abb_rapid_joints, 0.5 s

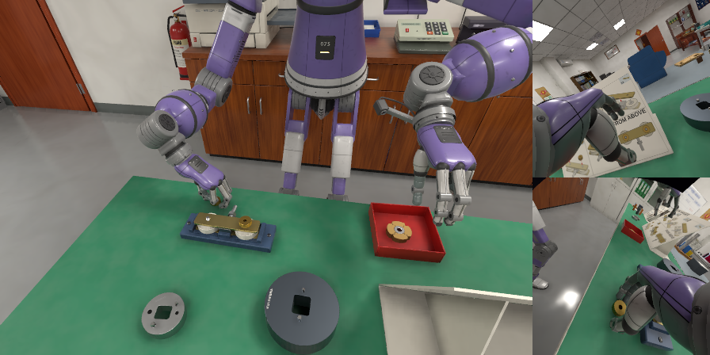R joints 33 24 1 88 60 -91 -77, 432 -234 16, 0 0 -100, 20 98 0, 36, tips 15 21 124, 24 73 125, 7 72 125, -10 40 66. L joints 91 59 -98 123 1 -72 103, 530 218 172, 42 2 -91, -88 -22 -41, 66, tips 15 -6 124, 24 -87 126, 6 -87 125, -10 -40 66. Torso joints 467. Base. Camera 912 40 534, -74 -20 -65, -22 97 -5
T_ROB_R: MoveAbsJ [33.0,23.8,0.6,87.6,59.7,-91.5,-76.5], vmax, fine, tool0;
T_ROB_R: g_MoveTo 36.5;
T_ROB_R: Set_thumb [15.4,21.1,124.1];
T_ROB_R: Set_index [23.9,72.7,124.9];
T_ROB_R: Set_middle [6.5,72.4,124.9];
T_ROB_R: Set_ring [-9.9,40.1,66.1];
T_ROB_L: MoveAbsJ [90.5,59.5,-98.1,122.6,1.3,-71.6,103.0], vmax, fine, tool0;
T_ROB_L: g_MoveTo 66.3;
T_ROB_L: Set_thumb [14.7,-5.9,124.2];
T_ROB_L: Set_index [23.9,-87.5,125.6];
T_ROB_L: Set_middle [5.9,-87.0,125.2];
T_ROB_L: Set_ring [-9.9,-40.1,65.5];
Set_torso [466.8];
Set_base [0.0,0.0,0.0];

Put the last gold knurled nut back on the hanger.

T_ROB_R: g_MoveTo 22.8;
T_ROB_R: Set_thumb [14.5,27.8,124.1];
T_ROB_R: Set_index [23.9,65.8,125.0];
T_ROB_R: Set_middle [6.5,64.4,124.9];
T_ROB_L: g_MoveTo 66.1;
T_ROB_L: Set_thumb [14.8,-6.0,124.3];
T_ROB_L: Set_index [23.9,-87.3,125.6];
T_ROB_L: Set_middle [5.9,-86.4,125.2];
T_ROB_L: Set_ring [-9.9,-40.3,65.3];
